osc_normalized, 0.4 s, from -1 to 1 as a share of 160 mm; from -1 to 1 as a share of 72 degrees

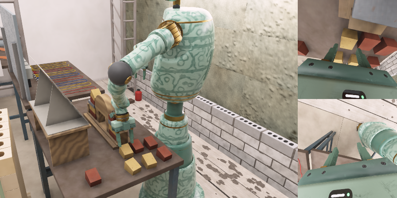R 296 -332 181, -1 0 -100, -96 27 1, 59. L 205 352 74, -17 19 -97, -74 -67 0, 57. Base. Camera -108 1388 800, 17 -90 -41, -98 -20 2

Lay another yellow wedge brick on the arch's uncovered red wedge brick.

[0.000, 0.000, 0.000, 0.000, 0.000, 0.000, -0.07, -0.006, 0.013, -0.062, -0.001, 0.007, 0.000, -0.03, 0.000, 0.000, 0.000]
